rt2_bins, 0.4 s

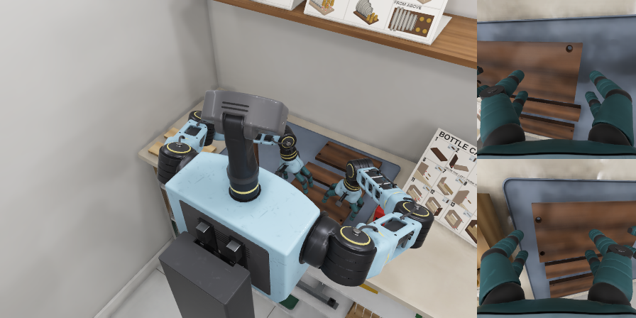R 515 -41 116, 2 21 -98, 0 98 21, 95, tips 18 -56 131, 19 56 131, -19 56 131, -19 -56 131. L 519 147 115, 2 -21 -98, 2 98 -20, 95, tips 19 56 131, 19 -56 131, -19 -56 131, -19 56 131. Base. Camera -380 -375 1291, 53 47 -71, 60 -80 -8

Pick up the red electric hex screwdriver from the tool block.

0 128 129 129 128 128 128 36 128 128 128 128 128 128 128 128 128 128 128 128 128 128 128 128 128 128 36 128 128 128 128 128 128 128 128 128 128 128 128 128 128 128
